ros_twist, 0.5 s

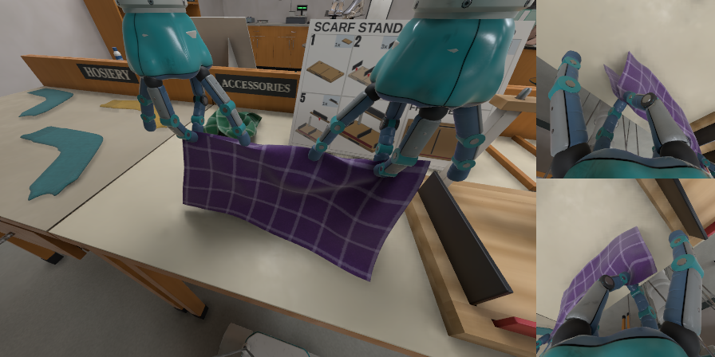R 352 -59 149, 1 -1 -100, -100 -2 -1, 0, tips 0 0 123, 75 0 122, 0 8 123, -76 0 122. L 352 189 151, 0 0 -100, 100 0 0, 0, tips 0 5 123, 77 0 122, 0 -6 122, -76 0 122. Base. Head 16 43. Camera 156 23 277, 70 20 -68, 28 -96 0

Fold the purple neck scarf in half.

right_twist: {linear: {x: -0.041, y: 0.000, z: 0.084}, angular: {x: 0.00, y: 0.00, z: 0.00}}
right_gripper: {position: 0.000}
right_thumb: {thumb_x: 0.000, thumb_y: 0.000, thumb_z: 0.000}
right_index: {index_x: 0.000, index_y: 0.000, index_z: 0.000}
right_middle: {middle_x: 0.000, middle_y: 0.000, middle_z: 0.000}
right_ring: {ring_x: 0.000, ring_y: 0.000, ring_z: 0.000}
left_twist: {linear: {x: -0.041, y: 0.001, z: 0.086}, angular: {x: 0.00, y: 0.00, z: 0.00}}
left_gripper: {position: 0.000}
left_thumb: {thumb_x: 0.000, thumb_y: 0.000, thumb_z: 0.000}
left_index: {index_x: -0.003, index_y: 0.000, index_z: 0.000}
left_middle: {middle_x: 0.000, middle_y: 0.000, middle_z: 0.000}
left_ring: {ring_x: 0.000, ring_y: 0.000, ring_z: 0.000}
cmd_vel: {linear: {x: 0.000, y: 0.000}, angular: {z: 0.000}}
head: {pan: 0.00, tilt: 0.00}
